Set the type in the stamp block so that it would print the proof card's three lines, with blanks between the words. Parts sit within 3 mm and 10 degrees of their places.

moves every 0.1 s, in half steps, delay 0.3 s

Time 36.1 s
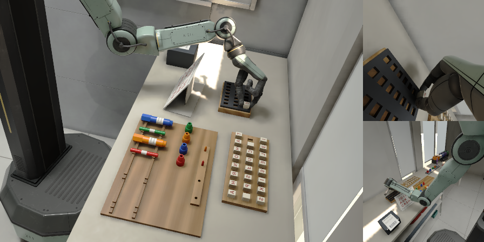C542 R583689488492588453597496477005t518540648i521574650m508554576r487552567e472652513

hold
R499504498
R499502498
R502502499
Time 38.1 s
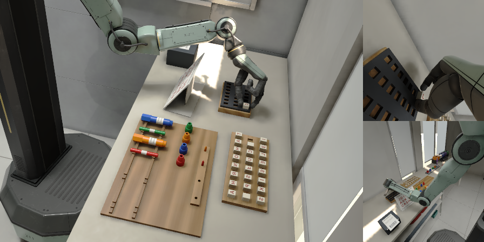C542 R583689488492587451597496477012t518535648i521578650m508554576r487552567e473651514

R499496498t501500501
R497490499
R500482500t500502500m500499503r500499503
R501478502m500499507r500499506
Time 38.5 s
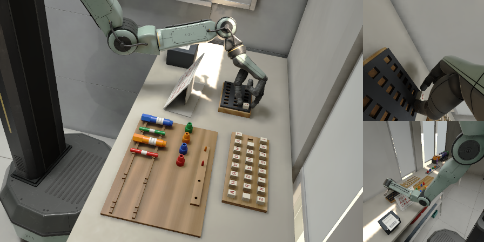C542 R583688488492587451597496477015t519533648i521578650m508554576r487552567e473651514

R500478500t500501500i499500500m500500507r500499506
R500488500m500500503r500499507
Rm500498505r500499506
Rm500498505r500498505
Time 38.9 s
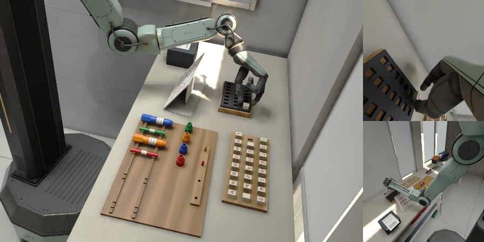C542 R583685488492587451597496477013t520534649i521578650m508553579r487551570e473651514

R500498500
R499496498t500501500i500498500m499501504r500499502
R498484492502500499500t500502499i500497499m500501502
R494474478506500499500t500507498i501493498m500501499r500500498
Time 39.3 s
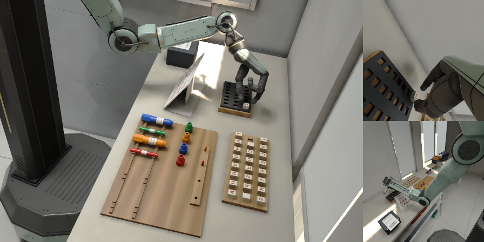C542 R583684488492587451597496477012t520534649i520579650m508552586r487549578e473651514

R486480442514500498500t499500500i500499500m500500501r499500500
R476492407521500497500t500503500i500497500m499500500r500500499
R470498386525500497500t501506499i501494499m500500497r500501497
R470498379529500495500t501511497i502489497m500500496r500500496
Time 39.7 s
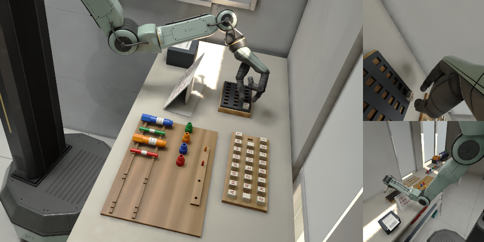C542 R582680484492588454597496477006t520538647i521574649m508553588r487548579e472652510

R470498381529500495500t500497501i500504501m500500502r500500502
R471498383529500495500t499493502m500500503
R470498381527500496500i498509502
R471502383527500496500m500500501
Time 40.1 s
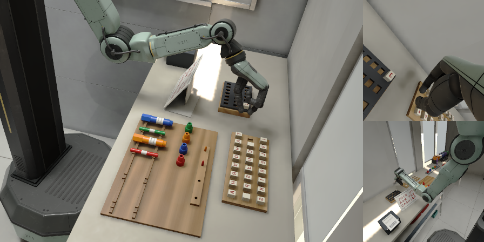C542 R576680460495596472597498477000t520545646i522567648m508552586r486549576e469652497

R475510395524500495500
R479522417518500496500
R487534453510500498500
R496538486
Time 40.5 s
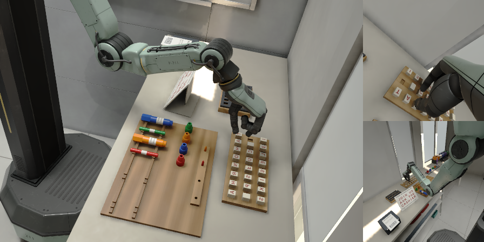C542 R570680438498600491597500477009t519537649i521576650m508552589r486549580e469649485

R500526500
hold
hold
hold
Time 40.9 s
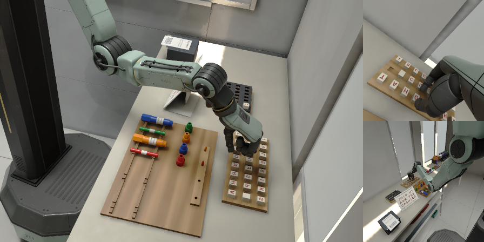C542 R567687427499600500597501477009t519536649i521576650m508552590r486549580e468648478

R500508500500502500500
R500516500
R500518500
R500516500t500502500i500499500
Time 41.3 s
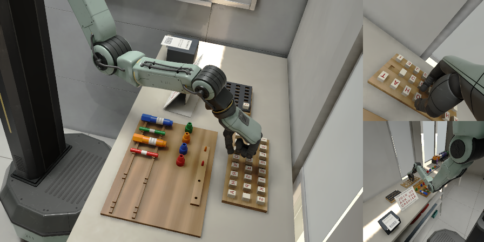C542 R567688427500600500597500477009t519536649i521576650m508552590r486549580e468648478

R500510500t500505500i500496500
Rt500505500
Rt501500500i500498500
Rt501504499i501496499m500500499r500500499
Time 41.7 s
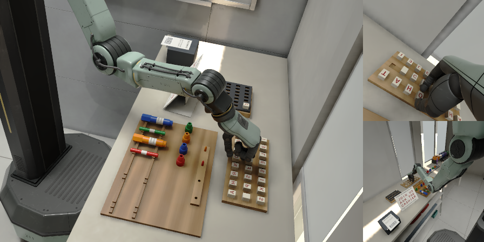C542 R567691427500600500597500476009t519537649i521576650m508552590r486549580e468648478

Rt501509497i501491497m500500496r500500496
Rt501513496i502488496
Rm500500496r500500496
R500498500t501513497m500500496r500500497
